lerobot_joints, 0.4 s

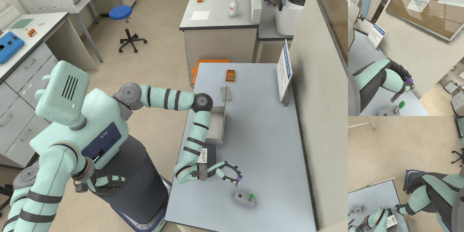R joints 104 54 -40 130 -112 129 7, 331 -60 1171, 51 59 -63, -36 -52 -78, 39, tips 12 13 104, 18 65 105, 3 65 105. L joints 82 50 -92 109 61 -147 -98, 592 225 990, 99 -1 -10, -1 -100 0, 11, tips 12 -28 105, 18 -52 106, 3 -52 105. Torso joints 224. Base. Camera 674 -70 1762, -48 41 -78, 78 61 -16
{"right_j1.pos": 104.0, "right_j2.pos": 54.1, "right_j3.pos": -39.8, "right_j4.pos": 129.8, "right_j5.pos": -112.0, "right_j6.pos": 128.6, "right_j7.pos": 7.4, "right_grip.pos": 49, "right_thumb_x.pos": 12.3, "right_thumb_y.pos": 13.4, "right_thumb_z.pos": 104.3, "right_index_x.pos": 17.7, "right_index_y.pos": 65.4, "right_index_z.pos": 105.2, "right_middle_x.pos": 3.5, "right_middle_y.pos": 65.5, "right_middle_z.pos": 104.8, "left_j1.pos": 81.7, "left_j2.pos": 49.7, "left_j3.pos": -92.3, "left_j4.pos": 109.1, "left_j5.pos": 60.7, "left_j6.pos": -146.7, "left_j7.pos": -97.8, "left_grip.pos": 14, "left_thumb_x.pos": 12.4, "left_thumb_y.pos": -28.3, "left_thumb_z.pos": 104.5, "left_index_x.pos": 17.7, "left_index_y.pos": -51.6, "left_index_z.pos": 105.8, "left_middle_x.pos": 3.4, "left_middle_y.pos": -51.9, "left_middle_z.pos": 105.1, "t1.pos": 224.2, "forward.pos": 0.0, "left.pos": 0.0, "turn_left.pos": 0.0}

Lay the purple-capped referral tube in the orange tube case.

{"right_j1.pos": 103.1, "right_j2.pos": 55.2, "right_j3.pos": -39.4, "right_j4.pos": 130.0, "right_j5.pos": -111.9, "right_j6.pos": 128.4, "right_j7.pos": 6.5, "right_grip.pos": 49, "right_thumb_x.pos": 12.2, "right_thumb_y.pos": 13.2, "right_thumb_z.pos": 104.3, "right_index_x.pos": 17.7, "right_index_y.pos": 65.9, "right_index_z.pos": 105.1, "right_middle_x.pos": 3.5, "right_middle_y.pos": 65.6, "right_middle_z.pos": 104.9, "left_j1.pos": 81.9, "left_j2.pos": 48.9, "left_j3.pos": -92.3, "left_j4.pos": 108.3, "left_j5.pos": 60.8, "left_j6.pos": -146.6, "left_j7.pos": -98.2, "left_grip.pos": 0, "left_thumb_x.pos": 13.8, "left_thumb_y.pos": -41.7, "left_thumb_z.pos": 100.4, "left_index_x.pos": 17.2, "left_index_y.pos": -42.1, "left_index_z.pos": 102.8, "left_middle_x.pos": 3.7, "left_middle_y.pos": -47.1, "left_middle_z.pos": 103.3, "t1.pos": 224.1, "forward.pos": -20.3, "left.pos": 52.3, "turn_left.pos": -4.9}
